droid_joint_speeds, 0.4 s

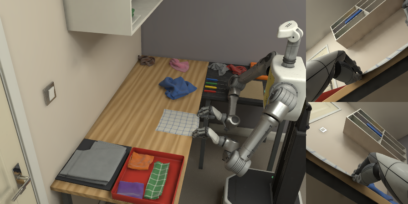R joints 32 37 -98 98 -73 -98 120, 507 -108 4, 93 0 -37, 37 -1 93, 0, tips 18 48 134, 26 56 136, 7 56 136, -11 51 131. L joints 29 38 -93 98 -76 -94 120, 508 117 4, 93 0 -37, -37 0 -93, 0, tips 18 -46 134, 26 -58 136, 7 -57 136, -11 -52 132. Torso joints 679. Base. Camera 386 1668 1195, 21 -82 -53, -97 -25 0

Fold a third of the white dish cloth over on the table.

[0.00, 0.00, 0.00, 0.01, 0.00, 0.00, -0.01, 1.00, 0.000, 0.000, 0.000, 0.000, 0.000, 0.000, 0.000, 0.000, 0.000, 0.000, 0.000, 0.000, 0.02, 0.01, -0.03, 0.02, 0.02, -0.03, 0.00, 1.00, 0.000, 0.001, -0.002, 0.000, -0.002, 0.002, 0.000, 0.000, 0.000, 0.000, 0.000, 0.000, 0.001, 0.000, 0.000, 0.000]
